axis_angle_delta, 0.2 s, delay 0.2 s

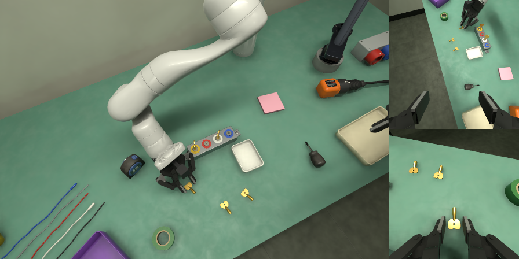R 685 -264 26, 20 56 -80, 94 -33 0, 32. L 507 109 309, 23 -33 -92, -81 -58 0, 85. Camera 814 -117 728, -38 -26 -89, -47 88 -6

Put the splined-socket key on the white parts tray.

right rotation: -0.34 0.76 -0.55 0.1; gripper: 2.6
left position: 0.0 0.0 0.0
